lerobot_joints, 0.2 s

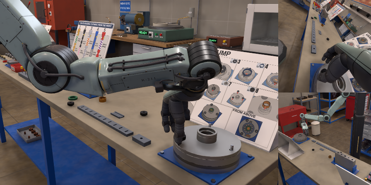R joints -3 33 68 37 -108 -97, 615 138 81, 0 0 -100, -33 94 0, 52, tips 19 18 149, 31 89 150, 8 88 150, -13 48 80. Torso joints 693. Base. Camera 623 -575 430, -14 94 -31, 99 15 0
{"j1.pos": -2.9, "j2.pos": 32.5, "j3.pos": 68.1, "j4.pos": 37.3, "j5.pos": -108.1, "j6.pos": -96.8, "grip.pos": 45, "thumb_x.pos": 19.2, "thumb_y.pos": 17.7, "thumb_z.pos": 149.2, "index_x.pos": 30.9, "index_y.pos": 88.5, "index_z.pos": 149.8, "middle_x.pos": 7.8, "middle_y.pos": 88.4, "middle_z.pos": 149.8, "ring_x.pos": -13.3, "ring_y.pos": 48.3, "ring_z.pos": 79.5, "t1.pos": 692.9, "forward.pos": 0.0, "left.pos": 0.0, "turn_left.pos": 0.0}

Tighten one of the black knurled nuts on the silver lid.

{"j1.pos": -4.9, "j2.pos": 31.3, "j3.pos": 69.8, "j4.pos": 37.7, "j5.pos": -107.3, "j6.pos": -94.7, "grip.pos": 33, "thumb_x.pos": 20.2, "thumb_y.pos": 32.7, "thumb_z.pos": 147.2, "index_x.pos": 30.9, "index_y.pos": 88.6, "index_z.pos": 149.8, "middle_x.pos": 7.8, "middle_y.pos": 88.9, "middle_z.pos": 149.4, "ring_x.pos": -13.3, "ring_y.pos": 48.3, "ring_z.pos": 79.7, "t1.pos": 692.9, "forward.pos": 0.0, "left.pos": -0.1, "turn_left.pos": 0.0}
